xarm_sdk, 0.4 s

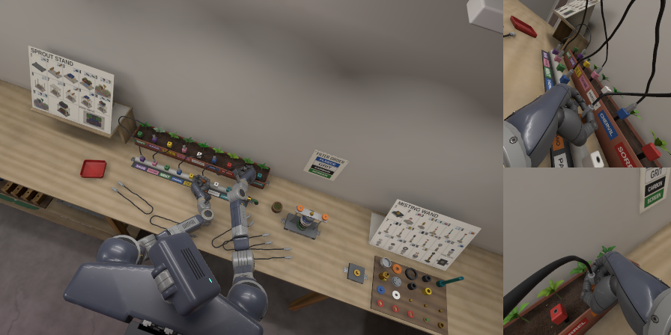R 755 -23 112, 66 51 -55, 64 -76 6, 0, tips 18 40 105, 20 50 108, 6 45 63, -11 43 56, -22 42 51. L 650 150 64, 97 -8 -21, -9 -99 -4, 0, tips 25 -40 104, 18 -60 107, 7 -45 62, -10 -43 55, -22 -42 51. Base. Camera -73 -117 1471, 53 3 -85, 29 -94 15
right.set_servo_cartesian([754.8, -23.4, 112.2, 173.9, -56.3, 45.3])
right.set_gripper_position(0)
right.move_thumb(18.3, 40.4, 105.4)
right.move_index(19.6, 49.8, 107.7)
right.move_middle(6.3, 45.4, 62.9)
right.move_ring(-10.6, 43.3, 56.2)
right.move_little(-22.2, 42.1, 51.3)
left.set_servo_cartesian([649.9, 150.2, 63.9, -169.1, -77.8, -16.0])
left.set_gripper_position(0)
left.move_thumb(25.2, -39.6, 104.4)
left.move_index(18.2, -59.8, 107.0)
left.move_middle(6.8, -44.8, 62.2)
left.move_ring(-10.1, -42.9, 55.5)
left.move_little(-21.8, -41.5, 50.9)
base.move(0.0, 0.0, 0.0)

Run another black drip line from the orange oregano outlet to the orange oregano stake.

right.set_servo_cartesian([753.2, -28.8, 105.1, 174.7, -56.1, 44.2])
right.move_thumb(20.0, 56.7, 94.9)
right.move_index(22.9, 33.8, 95.2)
right.move_middle(6.3, 45.4, 62.8)
right.move_ring(-10.8, 43.5, 55.8)
right.move_little(-22.2, 42.0, 50.3)
left.set_servo_cartesian([650.0, 150.8, 61.4, -170.5, -77.5, -14.9])
left.move_thumb(25.2, -39.9, 104.0)
left.move_index(18.7, -58.6, 106.6)
left.move_middle(6.8, -44.8, 62.3)
left.move_ring(-10.2, -43.0, 55.1)
left.move_little(-21.4, -41.5, 51.3)
base.move(-0.1, -0.1, 0.0)
